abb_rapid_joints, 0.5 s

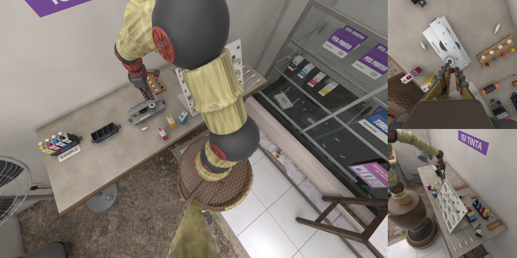R joints 3 -2 29 102 -2 49 -48, 510 -43 1011, 2 -2 -100, 73 -69 3, 11. Torso joints 183. Base. Camera 8 130 1653, 28 -28 -92, -73 -69 -1
MoveAbsJ [2.9,-1.6,28.7,102.4,-2.0,49.4,-48.4], vmax, fine, tool0;
g_MoveTo 11.3;
Set_torso [182.9];
Set_base [0.0,0.0,0.0];

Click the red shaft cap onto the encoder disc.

MoveAbsJ [2.0,1.1,30.6,102.2,-1.2,46.2,-49.3], vmax, fine, tool0;
g_MoveTo 0.4;
Set_base [-0.1,0.1,0.0];
